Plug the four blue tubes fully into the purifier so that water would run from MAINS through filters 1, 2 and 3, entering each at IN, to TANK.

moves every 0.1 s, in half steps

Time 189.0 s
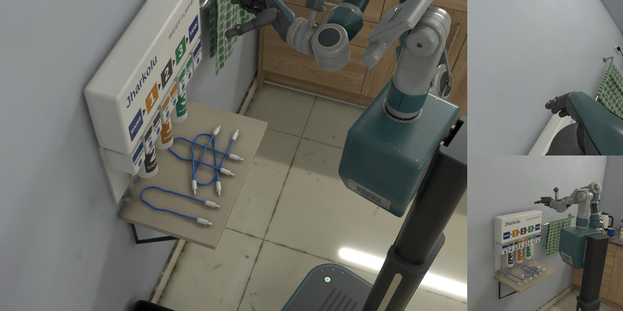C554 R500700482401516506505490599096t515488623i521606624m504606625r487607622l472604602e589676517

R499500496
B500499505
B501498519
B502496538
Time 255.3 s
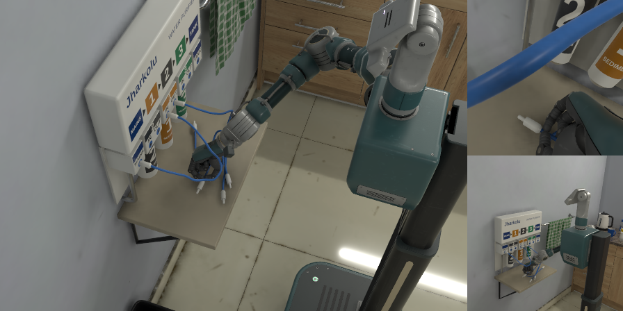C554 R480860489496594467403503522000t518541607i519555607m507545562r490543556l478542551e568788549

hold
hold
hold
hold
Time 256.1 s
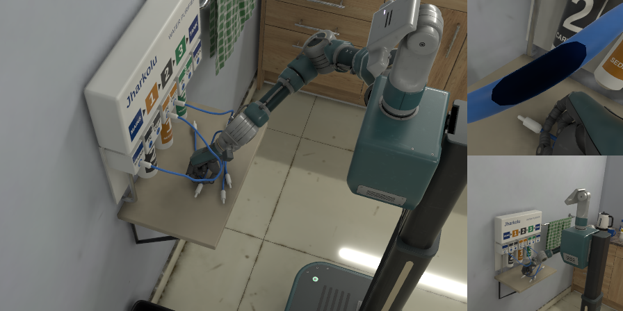C554 R478863486495594467402502520000t518541607i519555607m507545562r490543556l478542551e566790547

R485522479499498504500
R492518486
R498514492l500499500
R501506496t501510493i502491494m500499503r500499502l500499502
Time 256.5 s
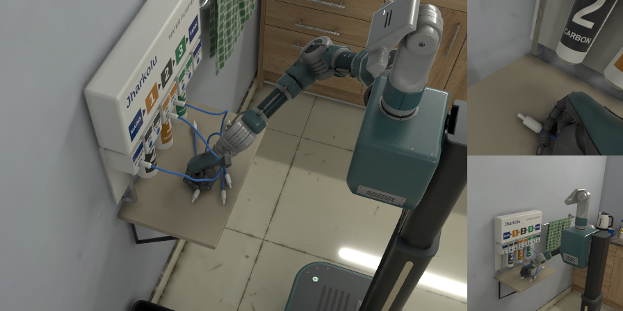C554 R476866484494594467402500520000t518541607i519555607m507545562r490543556l478542551e565793544

Rt500498498i500501498m500498507r500499504l501497504
Rt500490500i499509500m500500508r500496507l500499506
Rt499488501i498510500m500500509r500498508l501498507
R501500498t499489502i498510501
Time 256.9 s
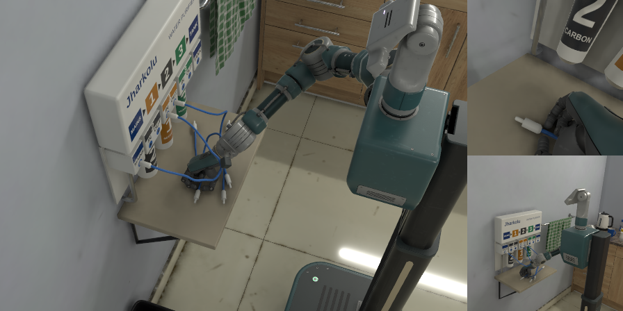C554 R476866484494594467402500520008t518531607i518563607m507544572r490540564l478539558e565793544

Rt500496500i500504501
hold
Ri500499500
hold
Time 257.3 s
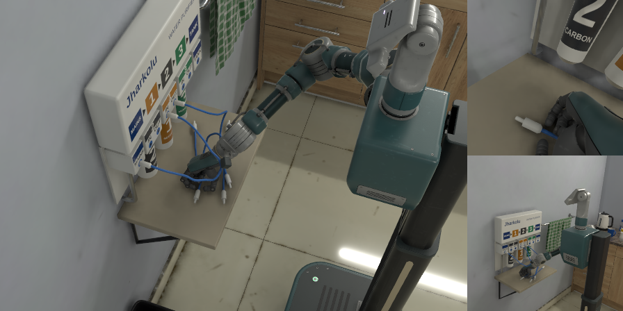C554 R476866483494594467402500520011t518529606i518565608m507544574r490540566l479539559e565793544

R499498498
hold
R501498498
hold
hold
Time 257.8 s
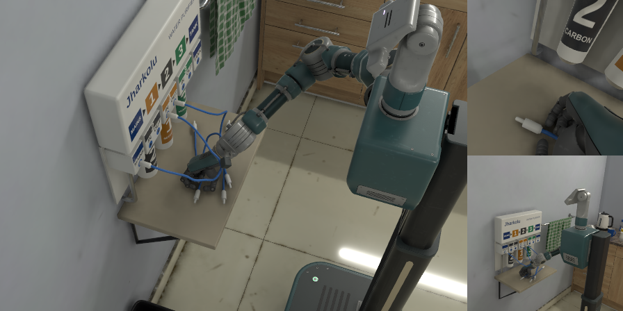C554 R476866483494594467402500520011t518529606i517565608m507544574r490540566l479539559e565793544

R501502496496502501500t500502500i500497500
R499506496492502502500t500503499i501496499
R499506496495502504500t501514494i502487493m500500498r500500498l500501498
R501504498t500503500i501497500m499500500r500500501l500500501
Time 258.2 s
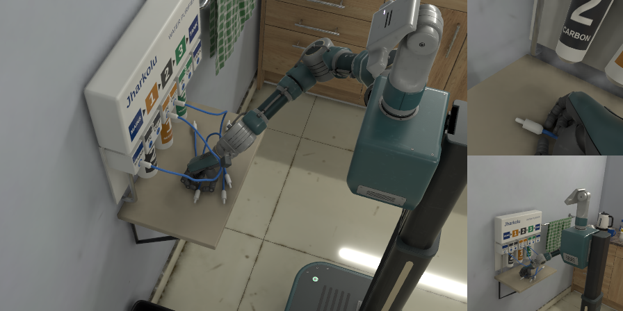C554 R476867483492593464402500521007t518531606i518562607m507544574r490540566l479539559e566795543

Rt499501502i500497502m500500501r500500501l500500501
Rt499493503i499499504
Ri500497502
Ri501496501
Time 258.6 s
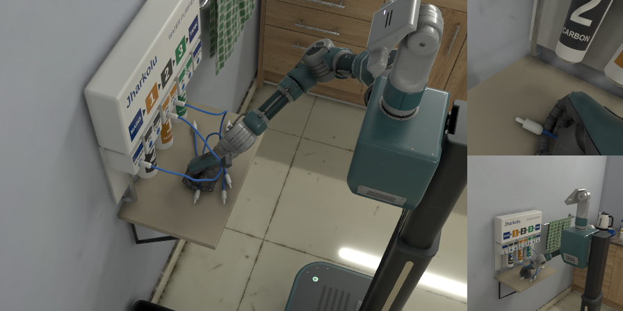C554 R476867483491593464402499521002t518534606i518557608m507544574r490540566l478539560e566795543

Ri501495500
Ri501495500
R503498497t500498501i500495499
R503490497i500496499
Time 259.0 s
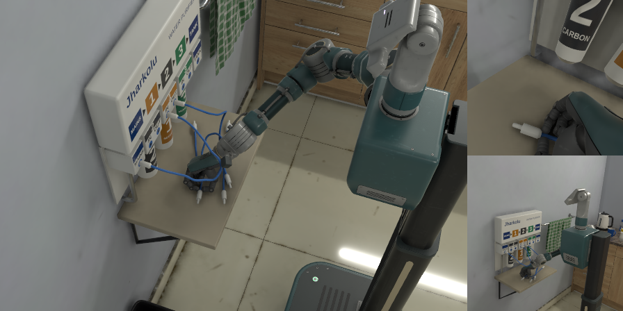C554 R476867483491593463402499521001t518531606i520551608m507544575r490540566l478539560e566795543

R508480498t501512495i502489492m500500498r500500499l501500499
R515474500500500500500t503523488i505482485m500500497r500500497l501500497
R525472501t502520490i504485487m500500497
R528476502t501516492i503486490m500500497r500500497
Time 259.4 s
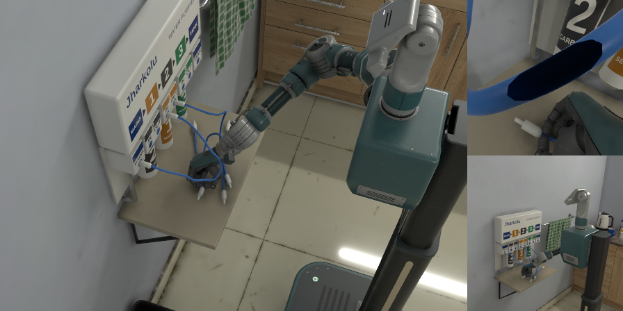C554 R479862483491593463402499521000t518534606i520549607m507544572r490540564l479539558e568793546

R519484501t501516492i503485489m500500497r500500497l501500497
Rm500500497
Rt502517491m500500497r500500497
Rm500500497r500500497l500500498
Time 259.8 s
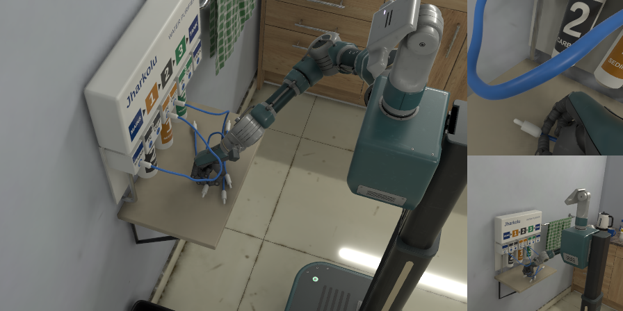C554 R481860484492593463402499521000t518535606i520550608m507544568r490540561l479539555e570792547

R504498499m500500497l500500498
R519490507499504498500m500500497r500501497l500501498e512488513
R538478516497510497500m500500497l500501498e532482524
R561462529494516495500e559476534
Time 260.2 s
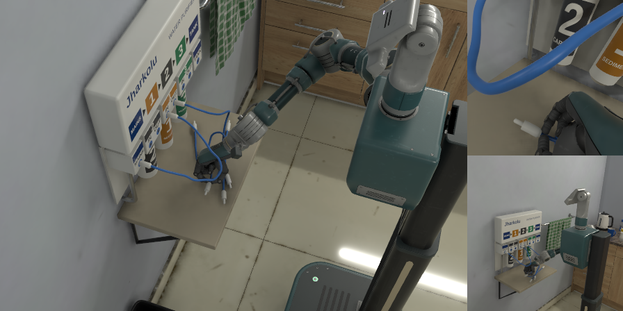C554 R484858485491592463403501524000t518535606i520550608m507544565r490541558l479540552e573790550

R579454539492522494500m500501498r500501499l500501499e577468539
R585446545489524493500t502518489i504483486e584456541
R583444548487526491500t503521486i505480483r499501499l500501499e585446539
R570436552478532488500t503524484i505478480r499501499e582434536
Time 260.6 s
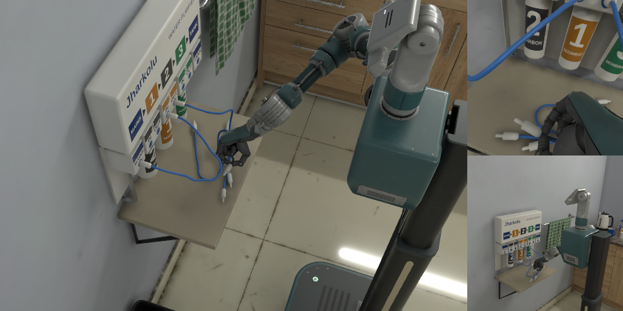C554 R501847494489590458409507540000t518535606i519550608m507545563r490541557l478541551e590782558

R555428558466538483500t504527481i507476477
R542424562459542481500t504529478i507474474r500502499
R530422564456544478500t505531474i508472470
R511422564452546479500
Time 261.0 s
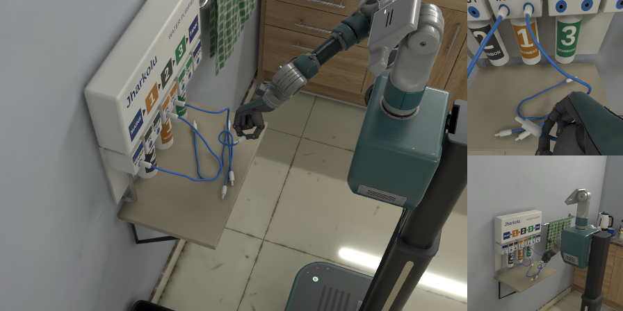C554 R511832507484577439426532560000t518536606i519550608m507545563r490543556l478541551e605766563

R490420564452546479500
R477422563452548479500t505529477i508473473
R474424560449548478500t504526481i507474477m500500499r500501499l500501499
R473430554449548478500t504522485i506477481m500501497r500501498
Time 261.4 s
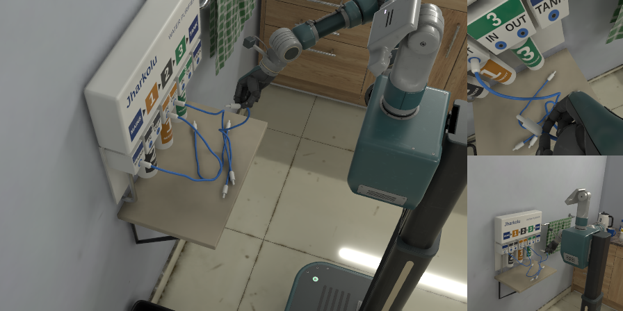C554 R506815520469556423455563563000t517537606i519551608m507545563r490544555l478542550e611757564

R471438542449546478500t503518488i505480485
R462460514447544476500t502517489i504482486m500500499r500500499
R454484487447540476500m500500501r500500501
R447500470449536476500m500499502l500500501
